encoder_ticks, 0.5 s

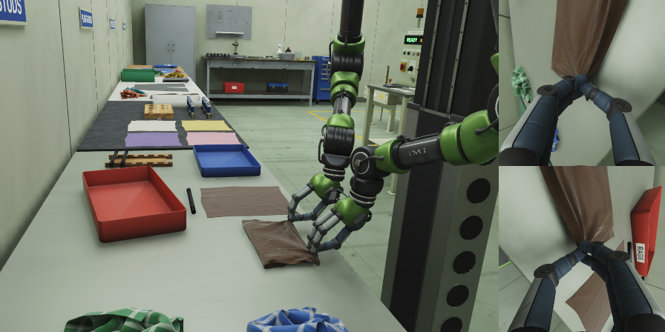R joints -65 -33 98 -4 -56 75, 242 -104 852, 72 -1 -69, 68 -19 71, 0, tips 0 -3 145, 12 4 146, -12 3 147. L joints -68 -29 96 -4 -58 78, 247 74 852, 72 1 -70, -68 -18 -71, 0, tips 0 5 145, 12 -1 147, -12 -4 148. Torso joints 832. Base. Camera 609 937 1316, -21 -93 -29, -98 21 4
1307,1669,3158,2003,1414,2906,0,0,-3,145,12,4,146,-12,3,147,1272,1713,3140,1999,1385,2937,0,0,5,145,12,-1,147,-12,-4,148,832,0,0,2048

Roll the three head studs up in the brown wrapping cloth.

1307,1669,3157,2005,1414,2905,15,0,-18,145,12,17,146,-12,17,147,1271,1713,3139,2000,1385,2938,14,0,18,145,12,-14,146,-12,-16,146,832,0,0,2048
